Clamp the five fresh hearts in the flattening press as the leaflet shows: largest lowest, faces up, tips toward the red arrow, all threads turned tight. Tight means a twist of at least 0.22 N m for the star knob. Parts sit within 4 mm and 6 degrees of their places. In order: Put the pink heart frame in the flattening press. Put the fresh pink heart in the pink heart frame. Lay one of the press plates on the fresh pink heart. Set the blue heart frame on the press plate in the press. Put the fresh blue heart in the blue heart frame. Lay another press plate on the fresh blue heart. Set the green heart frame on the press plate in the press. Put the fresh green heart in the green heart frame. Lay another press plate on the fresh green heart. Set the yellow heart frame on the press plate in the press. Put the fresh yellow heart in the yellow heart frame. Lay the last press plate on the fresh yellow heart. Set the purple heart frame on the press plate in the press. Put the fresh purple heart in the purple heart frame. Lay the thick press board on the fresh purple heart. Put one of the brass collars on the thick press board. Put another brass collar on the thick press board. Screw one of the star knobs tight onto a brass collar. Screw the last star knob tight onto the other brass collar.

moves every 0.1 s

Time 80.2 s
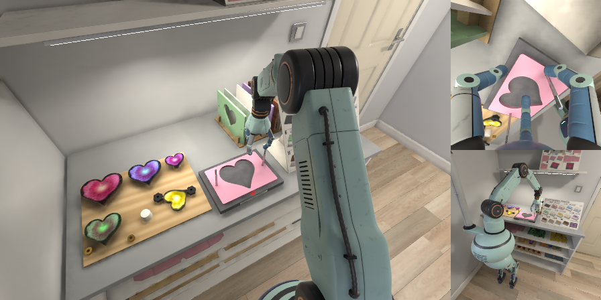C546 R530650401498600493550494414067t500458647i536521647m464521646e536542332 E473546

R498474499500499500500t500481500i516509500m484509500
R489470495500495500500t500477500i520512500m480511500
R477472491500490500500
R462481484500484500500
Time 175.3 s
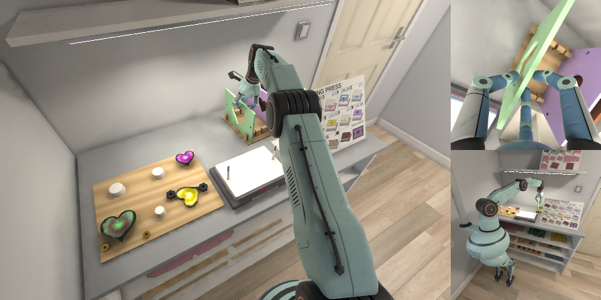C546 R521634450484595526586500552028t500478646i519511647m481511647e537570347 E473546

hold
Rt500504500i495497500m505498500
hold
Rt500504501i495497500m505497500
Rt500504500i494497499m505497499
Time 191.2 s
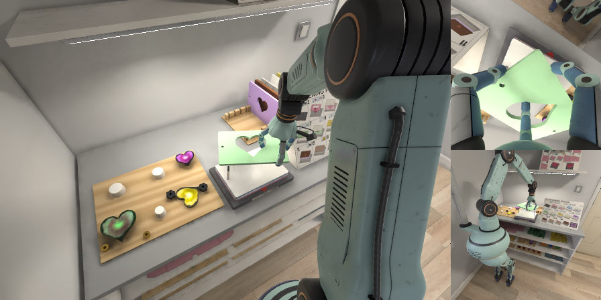C546 R546634378499600500411499455083t500456646i545526647m454526647e542520308 E473546

R508500512501474500500
R506500508501475500500
R503503505501480500500
R501506503501487501500
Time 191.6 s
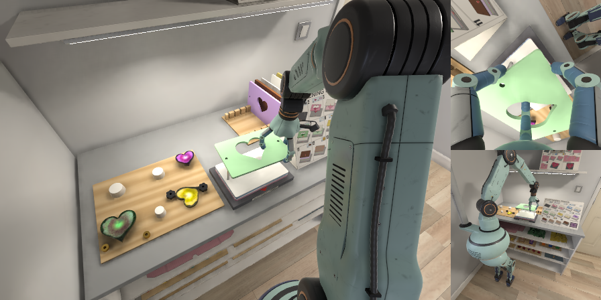C546 R549635382500600500434500424083t500456646i545526647m454526647e543522311 E473546

R500504501
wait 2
Ri462482488m539478487
R500500500
hold
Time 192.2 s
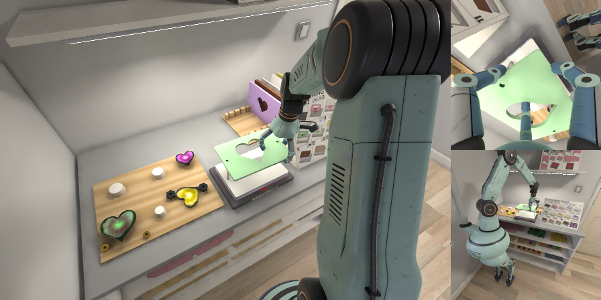C546 R549636383499600501436500423083t500456646i545526647m454526647e544523312 E473546

R500500499
hold
R500499500500499501500
R500499500
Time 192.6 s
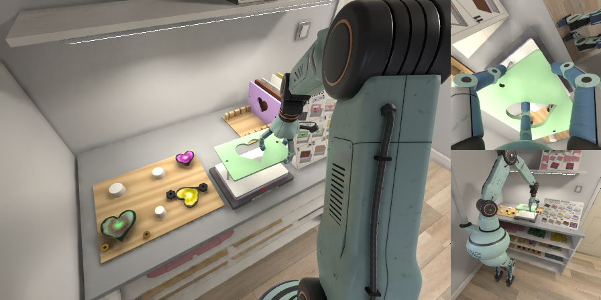C546 R549636382499600501437500423083t500456646i545527647m454526647e544523312 E473546

hold
R501503500499499501500
R502508501498497502500
R502509502498497502500
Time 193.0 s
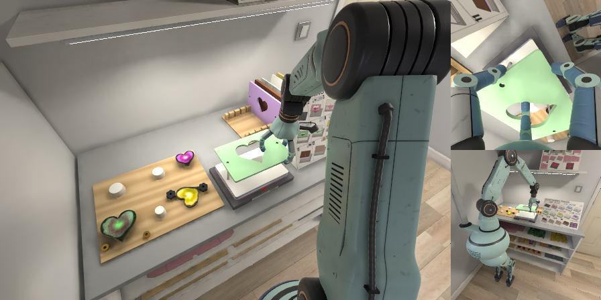C546 R549638383498600499439498421083t500456646i545527647m454526647e544524313 E473546

R501505502499498501500
R501502500
R500502499
R500503500t500527493i463483489m539479488
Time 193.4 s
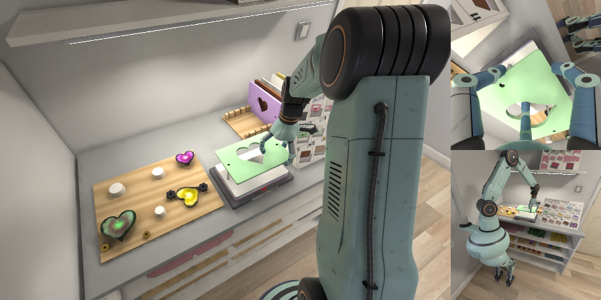C546 R549640383498600498440497420083t500456646i545527647m454526647e544525315 E473546

R500504500
R500504500
hold
R500500500500500501500
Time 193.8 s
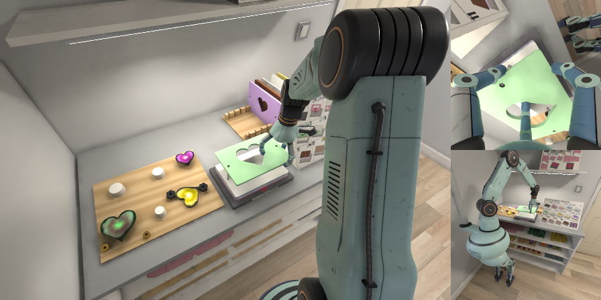C546 R549642383498600498440498420083t500457646i545527647m454526647e544525315 E473546

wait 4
R500498499
hold
hold
hold
